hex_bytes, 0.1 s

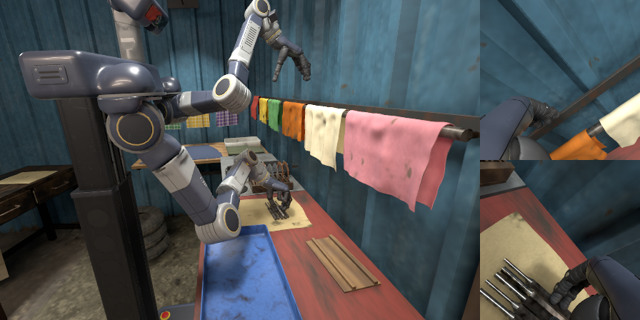R 132 445 802, 8 99 -14, 97 -4 24, 13, tips 13 33 124, 23 61 125, 6 62 125, -10 43 56, -22 42 51. L 182 -33 856, 0 100 0, -99 0 -11, 96, tips 15 12 123, 21 -106 124, 4 -106 125, -13 -107 122, -28 -104 102. Base. Camera 1290, -1 29 96, 100 5 0

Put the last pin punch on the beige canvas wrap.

800800800800800800D308007F1804800800800800800800800800800800800800800800800800800800000800800800800800800800800800800800800800800800800800800
